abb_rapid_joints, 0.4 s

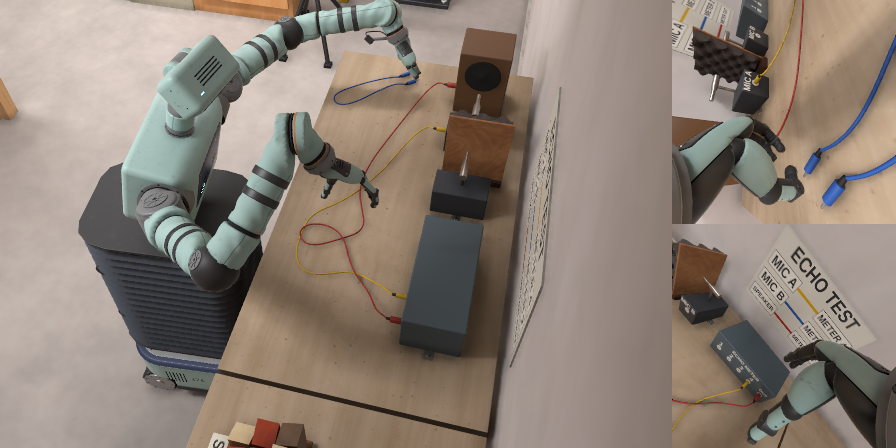R joints 120 73 -52 95 135 -130 96, 524 -219 345, 0 0 -100, 100 0 0, 81, tips 13 -10 103, 18 89 104, 3 90 105. L joints 52 80 -22 62 127 -81 -54, 602 539 43, 29 24 -93, -55 84 4, 13, tips 14 -22 91, 15 -57 92, 5 -37 62. Torso joints 152. Base. Camera 665 -1085 1387, -12 60 -79, 99 16 -3
T_ROB_R: MoveAbsJ [120.0,73.3,-52.5,95.3,134.6,-129.5,96.1], vmax, fine, tool0;
T_ROB_R: g_MoveTo 80.6;
T_ROB_R: Set_thumb [12.6,-10.3,103.3];
T_ROB_R: Set_index [17.8,89.0,104.3];
T_ROB_R: Set_middle [3.4,89.6,105.3];
T_ROB_L: MoveAbsJ [51.6,80.2,-21.5,62.2,127.4,-80.8,-53.7], vmax, fine, tool0;
T_ROB_L: g_MoveTo 12.6;
T_ROB_L: Set_thumb [14.2,-21.6,90.6];
T_ROB_L: Set_index [14.5,-56.8,91.5];
T_ROB_L: Set_middle [5.3,-36.8,62.3];
Set_torso [152.3];
Set_base [0.0,0.0,0.0];

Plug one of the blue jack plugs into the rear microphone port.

T_ROB_L: MoveAbsJ [51.3,79.4,-21.7,61.5,126.3,-80.2,-54.5], vmax, fine, tool0;
T_ROB_L: g_MoveTo 12.9;
T_ROB_L: Set_thumb [14.2,-21.4,90.7];
T_ROB_L: Set_index [14.5,-56.9,91.6];
T_ROB_L: Set_middle [5.5,-37.1,62.0];
